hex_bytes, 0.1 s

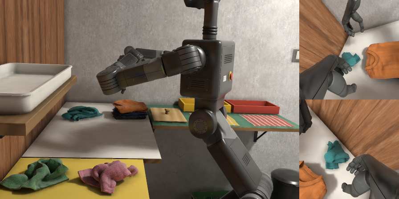R -216 302 1868, -5 100 -3, -93 -5 -37, 36, tips 15 21 124, 21 72 125, 4 73 125, -13 73 122, -27 75 109. L -149 301 1657, -4 100 4, 75 6 -66, 37, tips 15 -21 125, 21 -73 126, 4 -73 125, -12 -73 122, -28 -75 109. Base. Camera 1283, 1 20 98, 100 -5 0

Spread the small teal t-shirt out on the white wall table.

7BB8F67EE8337F78759F88008008008008008008008008008008008008008008007227C47EA7C67FF8399D4800800800800800800800800800800800800800800800800800800
